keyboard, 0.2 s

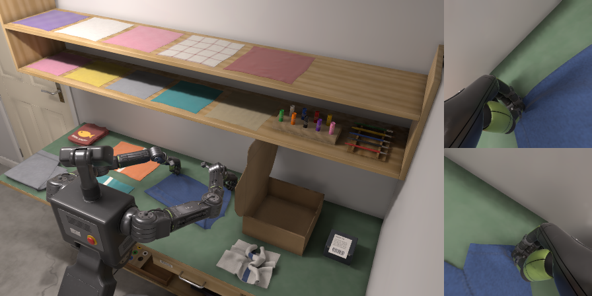R 30 1368 1551, 0 100 -1, 63 0 77, 0, tips 16 53 118, 20 58 125, 4 53 122, -13 54 122, -28 56 109. L -263 1369 1672, 3 100 1, -63 2 -77, 0, tips 16 -53 118, 21 -58 125, 5 -53 123, -12 -53 122, -28 -55 109. Base. Camera 1384, 0 58 82, 100 0 0

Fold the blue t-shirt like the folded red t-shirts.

R> a1 thumb 0 1 0 index 0 -1 -1 middle 0 -2 0 ring 0 -2 0 L> s1 index 1 1 0 middle 0 1 -1 ring 0 2 0 little 0 2 0
